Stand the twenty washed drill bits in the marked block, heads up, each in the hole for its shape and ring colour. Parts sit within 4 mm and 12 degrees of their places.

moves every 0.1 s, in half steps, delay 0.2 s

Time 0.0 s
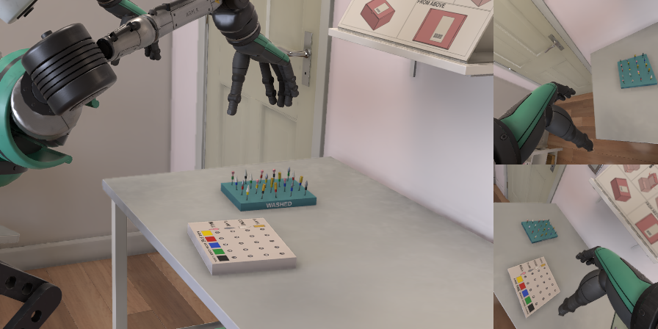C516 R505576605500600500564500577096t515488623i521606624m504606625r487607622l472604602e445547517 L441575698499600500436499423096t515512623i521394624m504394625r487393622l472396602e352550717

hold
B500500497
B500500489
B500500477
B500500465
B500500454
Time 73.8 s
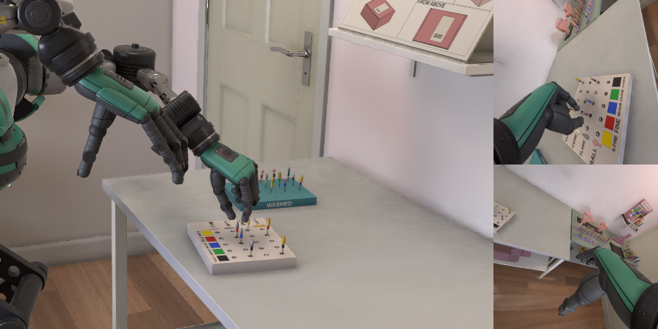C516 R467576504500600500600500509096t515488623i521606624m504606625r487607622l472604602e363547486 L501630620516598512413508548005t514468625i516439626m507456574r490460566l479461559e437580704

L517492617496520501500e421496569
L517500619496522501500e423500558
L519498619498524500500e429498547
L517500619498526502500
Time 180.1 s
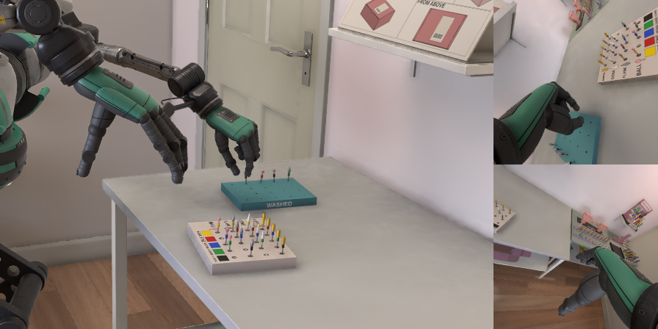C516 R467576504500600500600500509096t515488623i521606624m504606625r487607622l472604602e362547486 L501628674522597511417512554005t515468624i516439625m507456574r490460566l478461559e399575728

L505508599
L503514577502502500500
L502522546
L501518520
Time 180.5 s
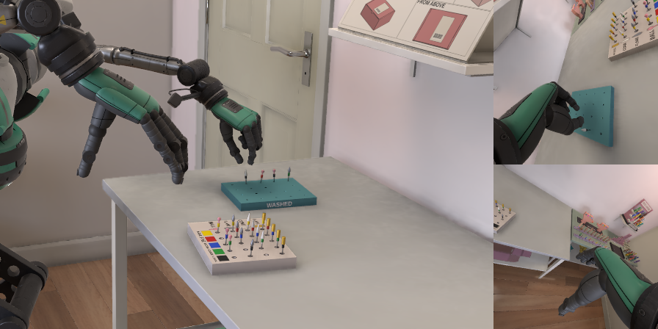C516 R467576504500600500600500509096t515488623i521606624m504606625r487607622l472604602e362547486 L502629695522597510418512556005t515468624i516439625m507456574r490460566l478461559e393576729

L501510506
hold
hold
hold
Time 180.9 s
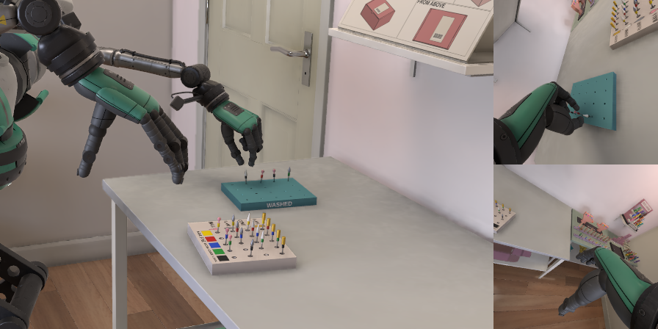C516 R467576504500600500600500509096t515488623i521606624m504606625r487607622l472604602e362547486 L502632699522597511418512556005t515468624i516439625m507456574r490460566l478461559e393577729

hold
L500522498500502498500
L500544498497502496500
L500544500497500496500
L502526500
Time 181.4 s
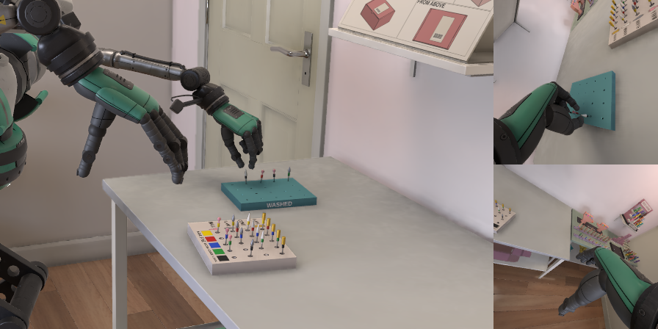C516 R467576504500600500600500509096t515488623i521606624m504606625r487607622l472604602e362547486 L502636699523597510419513557005t515468624i516439625m507456574r490460566l478461559e393578729

L502512500
hold
hold
L498498498
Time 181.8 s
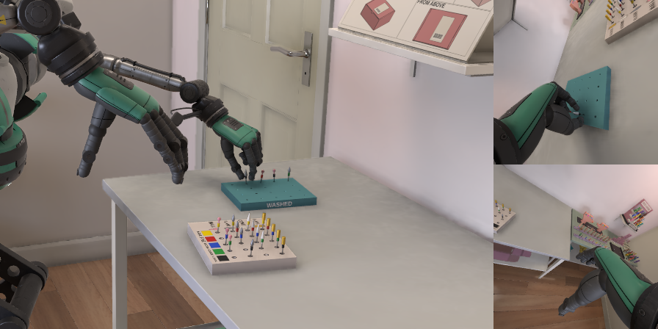C516 R467576504500600500600500509096t515488623i521606624m504606625r487607622l472604602e362547486 L503640699524597509419514557005t515468624i516439625m507456574r490460566l478461559e394578729

hold
L500498500
Lt500497500i500502500
Lt500495500i500505500
Lt500495500
Lt500495500i501505500
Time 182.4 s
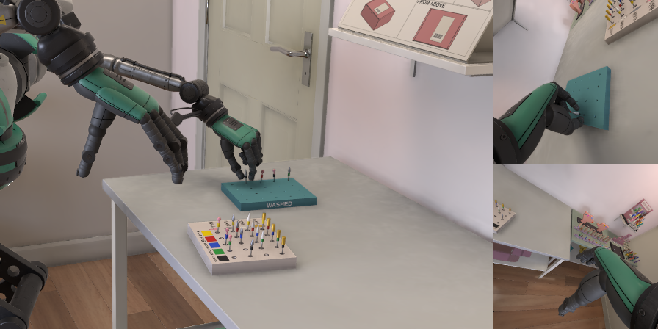C516 R467576504500600500600500509096t515488623i521606624m504606625r487607622l472604602e362547486 L502640699524597509419514557004t515466624i516439625m507456574r490460566l478461559e394578729

Lt500495500i501505500
Lt500495500i501505500
Lt500499499i500501499
Li500501499m499500499r500500499
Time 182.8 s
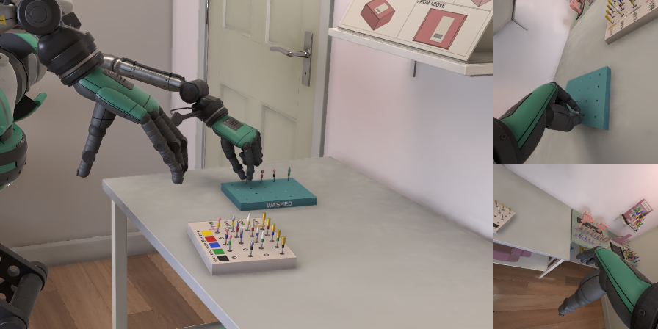C516 R467576504500600500600500509096t515488623i521606624m504606625r487607622l472604602e362547486 L502640699524597509419514557000t515462625i516444626m507456574r490460566l478461559e394578729

Ll501500499
hold
Lt501499500m500501499
hold
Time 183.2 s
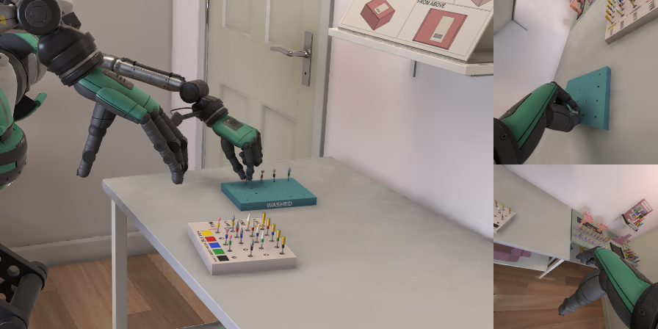C516 R467576504500600500600500509096t515488623i521606624m504606625r487607622l472604602e362547486 L503640699524597509419514557000t515462624i516444626m506456573r490460565l479461559e394578729

L500496500501500504500
L502490500501500506500
L502478500501500506500
L502464498
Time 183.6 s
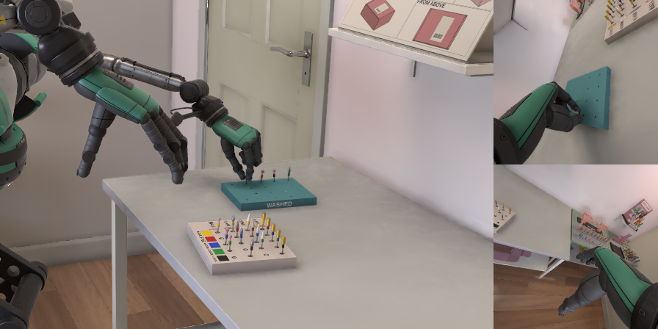C516 R467576504500600500600500509096t515488623i521606624m504606625r487607622l472604602e362547486 L502640699523597510419513557000t515462624i516444626m506457573r490460565l479461558e394578729

L502446486
L502434467498498500500
L505444436e520484497
L508466409500498500500e535482492
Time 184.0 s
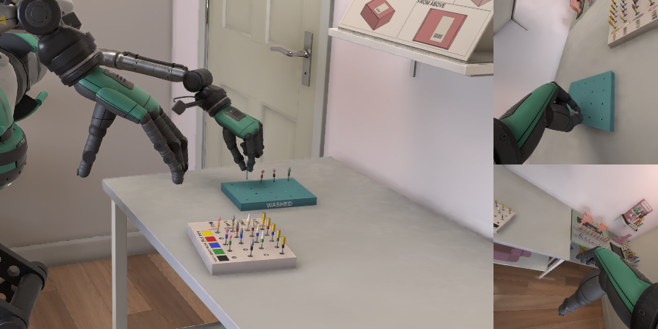C516 R467576504500600500600500509096t515488623i521606624m504606625r487607622l472604602e362547486 L503631697520597510418511557000t515462624i516444626m506457573r490460565l479461558e395576729

L512486392500496500500e549484487
L511496388500496500500e554488484
L509500391500496500500e559488479
L511498390
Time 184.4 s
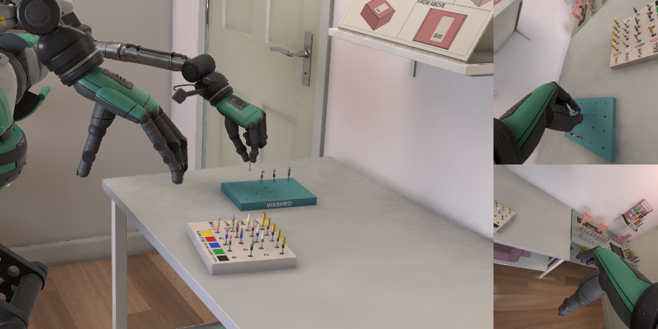C516 R467576504500600500600500509096t515488623i521606624m504606625r487607622l472604602e363547486 L505625678520598510417511555000t515462624i516444626m506457573r490460565l479461558e404573727

L511498388498496500500
L511500388
L511500388500496500500t500499500e573488455
L511500390500496500500e574484446
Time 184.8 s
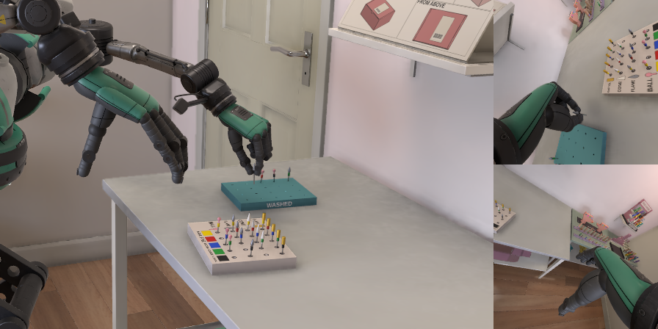C516 R467576504500600500600500509096t515488623i521606624m504606625r487607622l472604602e362547486 L507625655519598510416511553000t515462624i516444626m506457573r490460565l479461558e419571720

L509498391500494500500
L509498391
L509498389498496500500
L509500391498496500500e563494420
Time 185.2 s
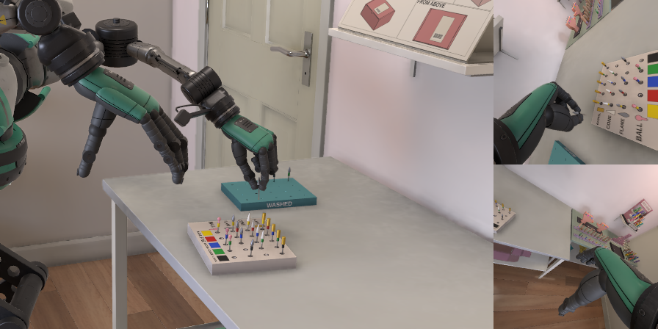C516 R467576504500600500600500509096t515488623i521606624m504606625r487607622l472604602e363547486 L509625636519598511414510550000t515462625i516444626m506457573r490460565l479461558e430569711

L509504391e558494415
L510508395500498500500e551500412
L508524409500498500500
L506540430500498498500
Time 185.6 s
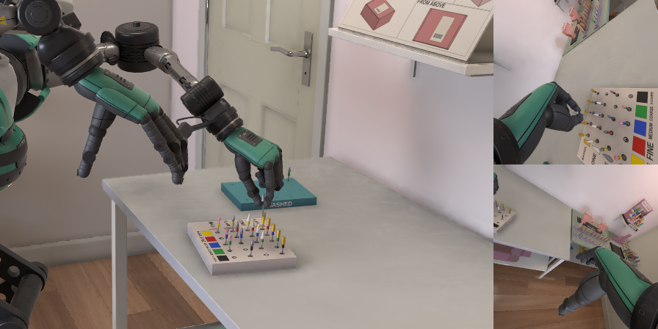C516 R467576504500600500600500509096t515488623i521606624m504606625r487607622l472604602e363547486 L512625610518598512413510548000t515462625i516444626m506457573r490460565l479461558e447569690

L503544461500498498500
L502534486
L500518500
hold
